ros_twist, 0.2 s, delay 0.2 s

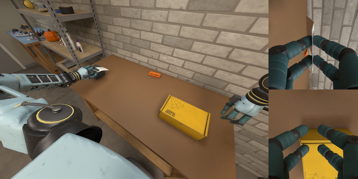R 549 -190 1015, 0 0 -100, -100 -1 0, 13, tips 19 -15 131, 19 14 131, -19 15 131, -19 -15 131. L 408 633 1022, 98 3 -22, 22 0 98, 0, tips 19 5 130, 19 -6 130, -19 -6 130, -19 5 130. Base. Head 37 46. Camera 117 50 1416, 55 41 -72, 60 -80 0

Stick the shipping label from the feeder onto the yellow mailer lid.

right_twist: {linear: {x: 0.000, y: 0.000, z: 0.000}, angular: {x: 0.00, y: 0.00, z: 0.00}}
right_gripper: {position: 0.014}
right_thumb: {thumb_x: 0.000, thumb_y: 0.000, thumb_z: 0.000}
right_index: {index_x: 0.000, index_y: 0.000, index_z: 0.000}
right_middle: {middle_x: 0.000, middle_y: 0.000, middle_z: 0.000}
right_ring: {ring_x: 0.000, ring_y: 0.000, ring_z: 0.000}
left_twist: {linear: {x: 0.048, y: -0.169, z: -0.003}, angular: {x: 0.00, y: 0.00, z: 0.00}}
left_gripper: {position: 0.000}
left_thumb: {thumb_x: 0.000, thumb_y: 0.000, thumb_z: 0.000}
left_index: {index_x: 0.000, index_y: 0.000, index_z: 0.000}
left_middle: {middle_x: 0.000, middle_y: 0.000, middle_z: 0.000}
left_ring: {ring_x: 0.000, ring_y: 0.000, ring_z: 0.000}
cmd_vel: {linear: {x: 0.000, y: 0.000}, angular: {z: 0.00}}
head: {pan: 0.00, tilt: 0.00}
